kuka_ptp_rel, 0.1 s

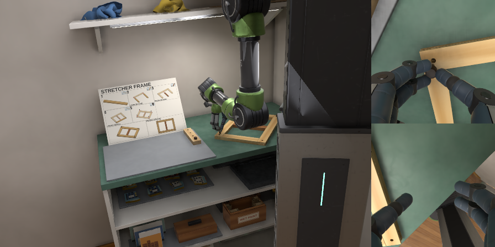R joints -26 5 100 27 -80 132, 464 10 87, -2 -7 -100, -27 -96 7, 55, tips 0 -36 145, 12 36 147, -12 36 147. L joints 34 -9 109 36 -82 116, 409 363 57, 0 0 -100, 86 -52 0, 5, tips 0 12 144, 12 -11 146, -12 -10 146. Torso joints 746. Base. Camera -980 188 662, 90 22 -38, 21 -97 -9

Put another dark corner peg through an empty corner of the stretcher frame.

R: GRIP(55.3)
L: PTP_REL {A1 0.10, A2 0.12, A3 -0.28, A4 0.04, A5 0.08, A6 -0.18}
L: GRIP(0.0)
